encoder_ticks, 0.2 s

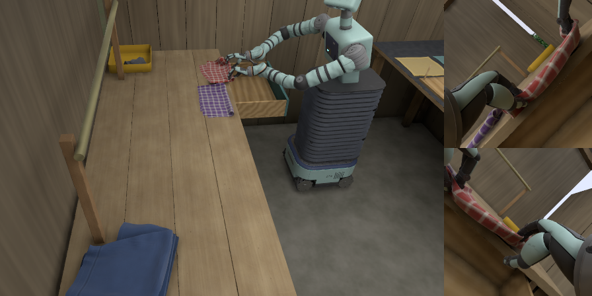R joints 48 55 -50 94 -8 -50 105, 676 -255 816, 67 0 -74, 74 0 67, 44, tips 13 13 105, 18 67 105, 3 71 104. L joints 69 5 -54 56 -15 -56 99, 700 -92 813, 65 -11 -75, -74 12 -66, 0, tips 13 -31 106, 18 -43 106, 3 -43 106. Torso joints 170. Base. Camera 1062 1789 1893, -13 -74 -66, -99 14 4
2597,2672,1477,3122,1954,1475,3246,44,13,13,105,18,67,105,3,71,104,2831,2101,1433,2689,1876,1415,3171,0,13,-31,106,18,-43,106,3,-43,106,170,0,0,2048

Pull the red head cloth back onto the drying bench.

2597,2672,1477,3122,1954,1475,3246,44,13,12,105,17,66,104,3,72,105,2831,2100,1433,2687,1875,1416,3172,0,19,-72,81,15,-16,90,4,-28,98,170,0,0,2048
